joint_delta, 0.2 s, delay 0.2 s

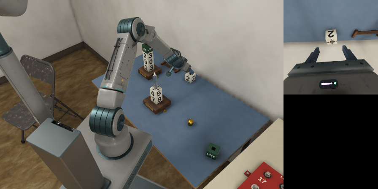R joints -10 52 -20 95 -40 -2 63, 734 -86 113, 58 -21 -79, 34 94 -1, 78. Torso joints 571. Base. Camera -317 -431 985, 60 40 -69, 47 -88 -10

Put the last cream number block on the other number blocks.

R524525517489480463477500 B500500500
